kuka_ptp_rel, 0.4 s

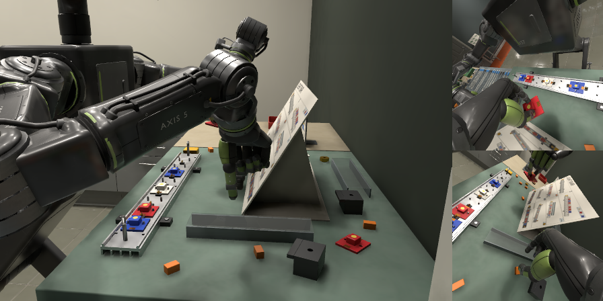R joints 66 64 -54 114 105 -76 -33, 398 -203 129, 0 -1 -100, 18 98 -1, 15, tips 15 25 124, 15 68 125, 7 43 74, -10 40 66, -21 39 60. L joints 75 33 -50 111 119 -102 -46, 325 90 200, 1 3 -100, 66 75 3, 4, tips 15 -35 124, 16 -63 125, 7 -45 63, -11 -43 56, -22 -42 51. Torso joints 378. Base. Camera 454 -801 368, -12 95 -28, 99 12 0

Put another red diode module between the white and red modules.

R: GRIP(15.2)
L: PTP_REL {A1 -4.06, A2 -9.06, A3 -6.99, A4 5.10, A5 -2.45, A6 1.06, A7 -6.62}
L: GRIP(0.0)
